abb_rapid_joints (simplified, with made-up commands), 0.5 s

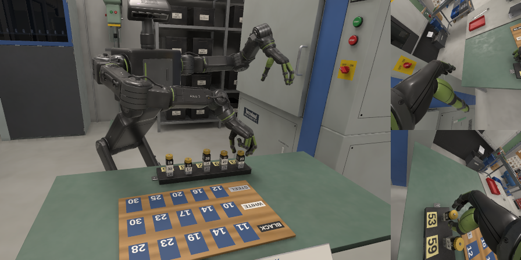R joints 82 14 -95 87 52 -60 56, 536 59 91, 0 -1 -100, 88 47 0, 35, tips 15 22 124, 24 72 125, 7 72 125, -10 40 65, -21 39 59. L joints 93 64 -62 103 76 -90 35, 501 329 336, 0 0 -100, -100 0 0, 96, tips 15 12 123, 21 -106 124, 4 -106 125, -13 -107 122, -28 -104 102. Torso joints 351. Base. Camera 994 -674 480, -65 68 -34, 71 70 3
T_ROB_R: MoveAbsJ [82.3,14.1,-94.7,87.5,52.1,-59.7,56.3], v10, fine, tool0;
T_ROB_R: g_MoveTo 35.0;
T_ROB_R: Set_thumb [14.9,21.9,123.9];
T_ROB_R: Set_index [23.5,71.9,125.2];
T_ROB_R: Set_middle [6.5,71.9,124.7];
T_ROB_R: Set_ring [-9.8,40.3,65.1];
T_ROB_R: Set_little [-21.3,38.9,58.7];
T_ROB_L: MoveAbsJ [92.8,64.4,-61.7,103.4,75.7,-89.9,35.4], v10, fine, tool0;
T_ROB_L: g_MoveTo 96.0;
T_ROB_L: Set_thumb [15.1,12.0,123.1];
T_ROB_L: Set_index [21.1,-105.7,124.2];
T_ROB_L: Set_middle [4.0,-106.2,125.3];
T_ROB_L: Set_ring [-12.5,-106.9,121.5];
T_ROB_L: Set_little [-28.1,-104.4,102.2];
Set_torso [350.7];
Set_base [0.0,0.0,0.0];

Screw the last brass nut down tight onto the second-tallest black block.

T_ROB_R: MoveAbsJ [81.5,15.5,-91.5,74.0,92.4,-48.1,-15.6], v150, fine, tool0;
T_ROB_R: g_MoveTo 24.0;
T_ROB_R: Set_thumb [15.0,27.4,123.9];
T_ROB_R: Set_index [23.6,66.2,125.2];
T_ROB_R: Set_middle [6.5,64.7,124.8];
T_ROB_R: Set_ring [-9.9,40.4,65.3];
T_ROB_R: Set_little [-21.5,39.2,59.8];
T_ROB_L: MoveAbsJ [92.9,64.4,-61.7,103.3,75.8,-90.0,35.3], v10, fine, tool0;
Set_torso [349.6];
Set_base [0.1,0.0,0.0];
